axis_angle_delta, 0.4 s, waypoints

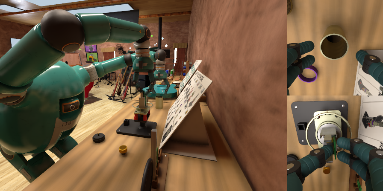R 522 15 189, 5 0 -100, 100 0 5, 5, tips 0 -11 145, 12 11 147, -12 10 147. L 553 333 113, 0 -1 -100, 100 -8 0, 60, tips 0 39 145, 12 -38 146, -12 -38 146. Base. Camera 657 -566 328, -22 94 -26, 97 23 -1

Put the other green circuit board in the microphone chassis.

right position: 0.2 -0.5 2.5; gripper: 1.0; thumb: 0.0 -0.4 0.0; index: 0.0 0.4 0.0; middle: 0.0 0.4 0.0
left position: 0.0 0.0 0.0; gripper: 6.1; thumb: 0.0 0.0 0.0; index: 0.0 -0.1 0.0; middle: 0.0 -0.1 0.0
base: 0.0 0.0 0.0
